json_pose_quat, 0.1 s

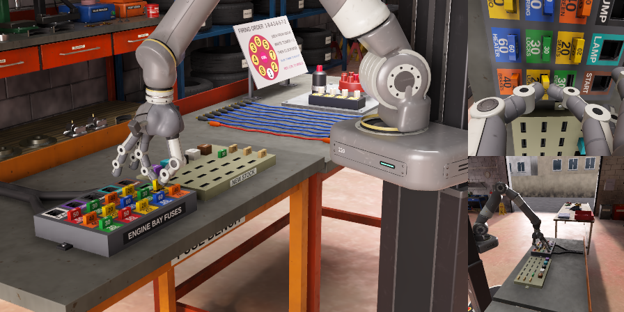R 408 -372 53, 3 -7 -100, 38 -92 8, 2, tips 0 -14 174, 30 97 175, 0 11 177, -30 97 175. Base. Camera 1146 989 563, -55 -78 -29, -82 58 -2
{"arm": {"position": [0.408, -0.372, 0.053], "rotation": [0.037, 0.981, 0.192, 0.009], "gripper": 0.002, "thumb": [0.000, -0.014, 0.174], "index": [0.030, 0.097, 0.175], "middle": [0.000, 0.011, 0.177], "ring": [-0.030, 0.097, 0.175]}, "base": [0.000, 0.000, 0.000]}

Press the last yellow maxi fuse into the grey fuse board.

{"arm": {"position": [0.407, -0.370, 0.046], "rotation": [0.036, 0.981, 0.192, 0.009], "gripper": 0.000, "thumb": [0.000, 0.018, 0.155], "index": [0.030, 0.096, 0.176], "middle": [0.000, -0.037, 0.142], "ring": [-0.030, 0.096, 0.176]}}
